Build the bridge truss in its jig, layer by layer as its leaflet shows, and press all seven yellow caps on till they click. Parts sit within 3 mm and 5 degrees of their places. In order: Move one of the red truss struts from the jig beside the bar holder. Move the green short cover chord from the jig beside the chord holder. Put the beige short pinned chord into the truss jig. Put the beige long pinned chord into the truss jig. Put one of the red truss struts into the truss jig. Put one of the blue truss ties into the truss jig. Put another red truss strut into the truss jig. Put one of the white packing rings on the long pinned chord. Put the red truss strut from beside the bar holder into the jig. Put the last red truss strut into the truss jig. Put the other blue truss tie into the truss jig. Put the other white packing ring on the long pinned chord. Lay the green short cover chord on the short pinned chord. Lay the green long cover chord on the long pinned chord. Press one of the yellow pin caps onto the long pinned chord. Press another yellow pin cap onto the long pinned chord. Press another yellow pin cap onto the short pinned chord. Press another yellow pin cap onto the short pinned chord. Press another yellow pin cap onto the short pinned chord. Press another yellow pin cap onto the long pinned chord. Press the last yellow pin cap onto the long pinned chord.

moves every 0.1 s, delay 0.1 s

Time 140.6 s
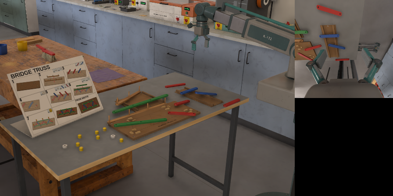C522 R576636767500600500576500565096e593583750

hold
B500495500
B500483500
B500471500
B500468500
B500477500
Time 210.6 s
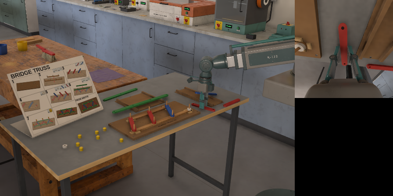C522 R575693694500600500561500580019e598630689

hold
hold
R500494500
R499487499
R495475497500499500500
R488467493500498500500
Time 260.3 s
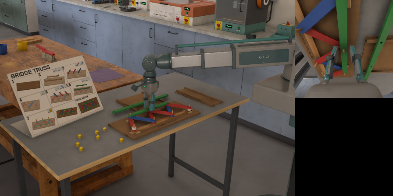C522 R503684668500600500435500576034e527624665

R499482505
R497480512500500500506
R492484526
R487489541
R483495554
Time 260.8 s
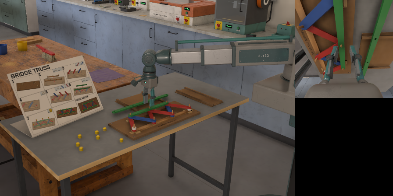C522 R502678671500600500435500576034e527619668

R482501561
R483508558
R485514550
R489517537
R493517524501501500500
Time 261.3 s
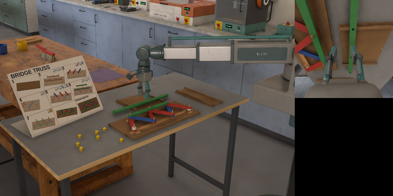C522 R495678692500600500435500576040e519619687

R496513513
R498509506
hold
hold
R500501500
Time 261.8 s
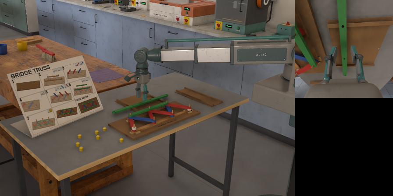C522 R493683699500600500436500576040e517624692

hold
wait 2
R500504500
R500508499
R500512499
R500514499
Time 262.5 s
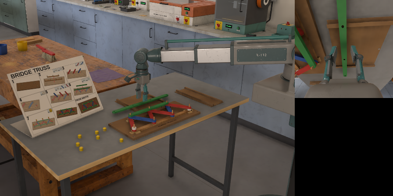C522 R493685699500600500436500576040e517625692

R500513500
R500510500500500500460
R500506500
R500503500
hold
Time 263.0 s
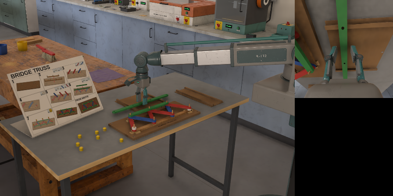C522 R493689698500600500436500576037e517629692

hold
hold
hold
hold
R500494500
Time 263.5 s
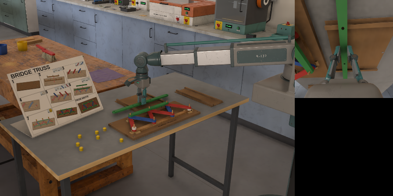C522 R493689698500600500436500576018e517629692

R501487499
R503476495
R506469489
R513468474
R521472460
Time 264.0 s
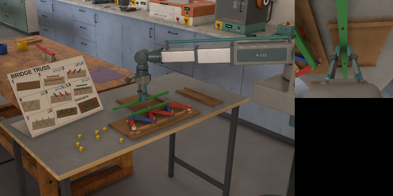C522 R494683697500600500436500577018e518624691

R528481447500499500500
R531488441
R533494437
R534498436
R534500436
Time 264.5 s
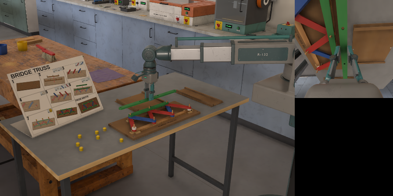C522 R504676678500600501435499576018e529617673

R533500437
R530500443
R526501451
R519503464
R512505477
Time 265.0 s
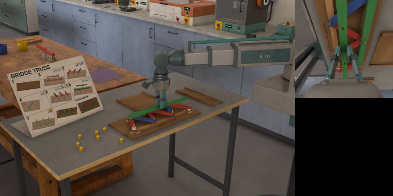C522 R516676655500600501435499576018e542617653

R506505488
R503505494
R501504498
hold
R500502500
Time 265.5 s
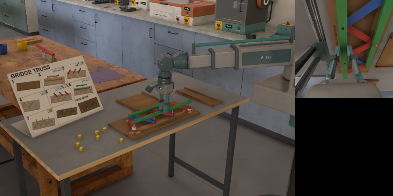C522 R520677648500600501435500576018e545618648

hold
hold
hold
R500501500
R500503500
R499504500
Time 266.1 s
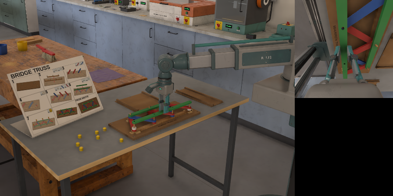C522 R520678648500600500435500576018e545619648

R499505500
R500506500
R500507500
R500510500
R500512500
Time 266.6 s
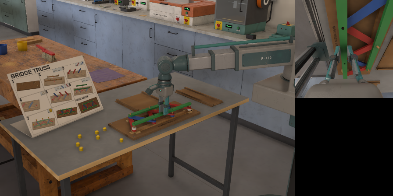C522 R520681648500600500435500576018e544621648

R500510500
R500507500
R500504500
hold
hold
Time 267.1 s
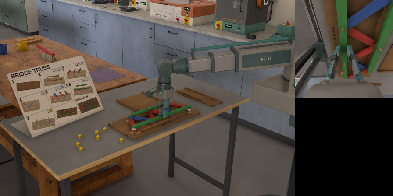C522 R520684648500600500435500576018e544624648

hold
R500501500500499500515
hold
hold
hold
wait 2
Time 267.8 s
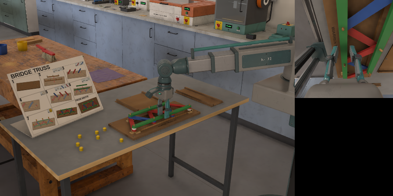C522 R520684648500600500434500575034e544624648

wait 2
R500493500
R499487500
R495481497
R488479491
R472482480
R457488468
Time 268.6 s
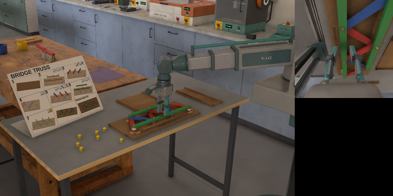C522 R518679647500600500434500575034e543620647

R443494459
R435497453
R432499450
R431500449
R431500448
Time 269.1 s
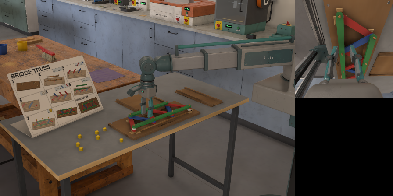C522 R497676631500600501434500575034e522617634

R430500449
R430500449
R430500449
R431501448
R431502449
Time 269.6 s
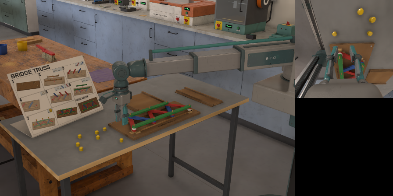C522 R469676611500600501434500575034e493618615

R430506449
R431511450
R438517454
R447521460
R462521472
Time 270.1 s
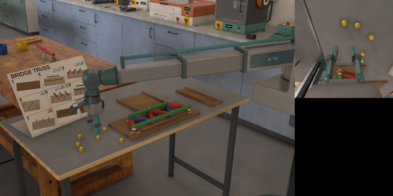C522 R442679591500600501434500575034e466620597

R475518482
R487513490
R494508495
R498505498
hold
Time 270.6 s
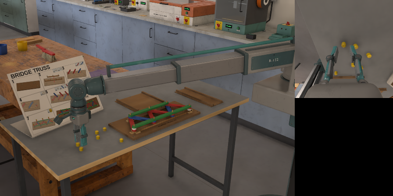C522 R432686583500600501434500575034e455626589

hold
hold
R500504501
R500508501
R500513501
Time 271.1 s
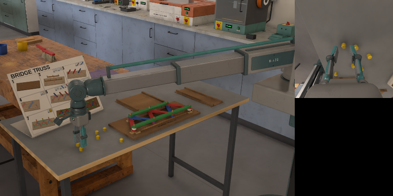C522 R431687583500600501434500575034e455627589

R500515500
R500514500
R500510500500500500466
R500506500
hold
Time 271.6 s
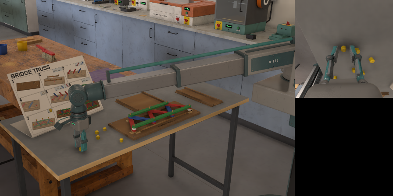C522 R431692583500600501434500575033e455632590

hold
hold
hold
hold
hold
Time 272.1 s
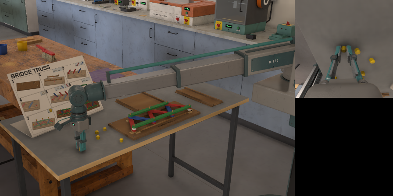C522 R431692583500600500434500575015e455632590

R500494500
R501487500
R505475503
R513466508
R528462518
R543463528
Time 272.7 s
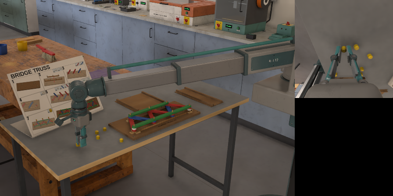C522 R433686584500600501434500575015e457627590

R556471537
R564481542
R567491544
R568496545
R569499544
